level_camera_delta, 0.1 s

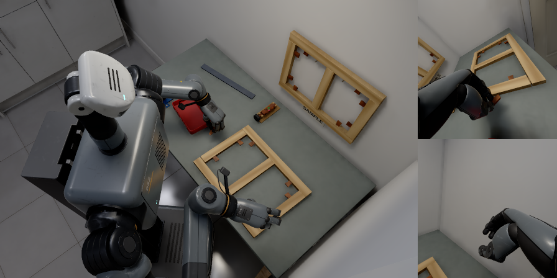R 138 933 270, 54 82 20, 75 -37 -54, 25, tips 17 26 123, 25 67 124, 6 68 124, -13 40 67. L -36 1143 697, -4 100 -5, -82 0 57, 2, tips 17 -37 122, 24 -54 123, 6 -57 124, -14 -43 56. Base. Camera 1226, -4 87 49, 100 5 0

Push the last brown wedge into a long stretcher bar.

R500500500t499500500i500500500m500500500r500500500 L505500447499513500498t500495499i500500500m500503498r500500500 B500500500
